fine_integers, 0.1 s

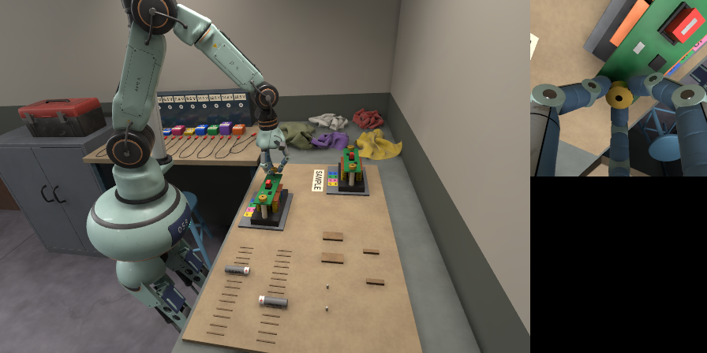R 379 138 978, 5 -2 -100, -99 -9 -4, 19, tips 0 -17 146, 15 9 145, -15 10 145. Base. Camera 570 -714 1455, -22 84 -50, 97 20 -9
37863,13821,97805,-23044,21070,-718,1854,0,-1651,14599,1515,930,14507,-1460,969,14506,0,0,0

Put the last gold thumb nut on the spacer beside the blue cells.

37834,13725,97405,-23055,21086,-696,392,100,-778,14210,291,324,13990,-192,581,14034,5,-17,-3
